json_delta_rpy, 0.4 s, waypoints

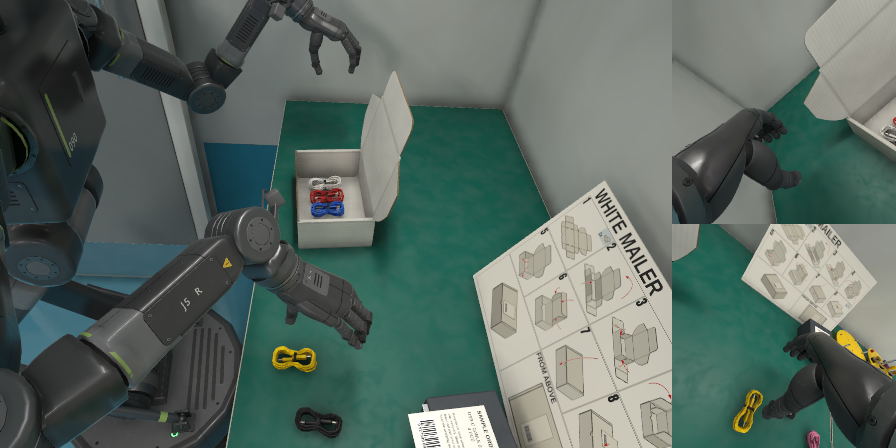R 454 -308 922, 0 1 -100, 97 -23 0, 91, tips 15 -6 124, 21 100 125, 4 100 125, -13 100 122, -28 99 105. L 550 319 1015, 17 -4 -99, -96 24 -17, 62, tips 15 -8 125, 21 -85 125, 4 -85 125, -13 -86 121, -28 -88 109. Base. Camera 396 -690 1533, 12 69 -71, 99 -13 4

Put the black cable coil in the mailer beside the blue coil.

{"right": {"position": {"x": -11.8, "y": -103.7, "z": -68.7}, "rotation": {"roll": -0.1, "pitch": -0.2, "yaw": -4.5}, "thumb": {"thumb_x": 0.1, "thumb_y": 0.0, "thumb_z": 0.0}, "index": {"index_x": -0.1, "index_y": -0.2, "index_z": -0.1}, "middle": {"middle_x": 0.0, "middle_y": 0.2, "middle_z": 0.0}, "ring": {"ring_x": 0.0, "ring_y": 0.2, "ring_z": 0.0}, "little": {"little_x": -0.2, "little_y": 0.6, "little_z": 0.0}}, "left": {"position": {"x": 0.1, "y": 0.2, "z": -0.1}, "rotation": {"roll": -0.1, "pitch": 0.2, "yaw": 0.0}, "grip": 0.64, "thumb": {"thumb_x": 0.1, "thumb_y": -0.1, "thumb_z": 0.0}, "index": {"index_x": -0.2, "index_y": -0.6, "index_z": 0.4}, "middle": {"middle_x": 0.1, "middle_y": -0.2, "middle_z": 0.2}, "little": {"little_x": 0.1, "little_y": 0.6, "little_z": -0.1}}, "base": {"forward": -0.7, "left": -0.4, "turn_left": 0.0}}
